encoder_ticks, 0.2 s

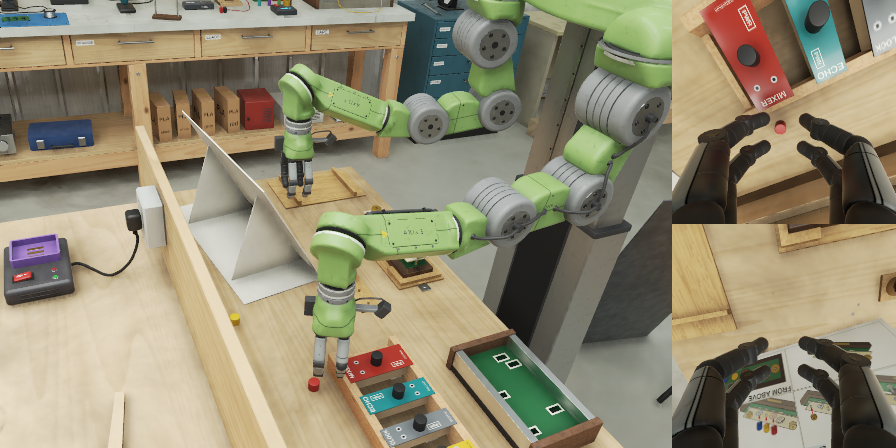R joints 12 -21 87 45 122 145 28, 480 -284 126, 0 0 -100, 14 99 0, 33, tips 18 -24 146, 18 24 147, -18 24 147, -18 -24 147. L joints 2 17 57 25 44 -125 -76, 606 218 81, -2 0 -100, 45 89 -1, 31, tips 18 24 146, 18 -24 147, -18 -23 147, -18 24 147. Torso joints 756. Base. Camera 955 866 837, -38 -75 -54, -91 41 8
2187,1813,3037,2563,3436,3701,2365,33,18,-24,146,18,24,147,-18,24,147,-18,-24,147,2074,2243,2696,2335,2545,629,1188,31,18,24,146,18,-24,147,-18,-23,147,-18,24,147,756,0,0,2048

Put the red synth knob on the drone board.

2188,1811,3039,2563,3436,3702,2364,33,18,-25,146,18,24,147,-18,24,147,-18,-23,147,2057,2340,2578,2298,2483,738,1259,32,18,24,146,18,-23,147,-18,-24,147,-18,24,147,756,0,0,2048
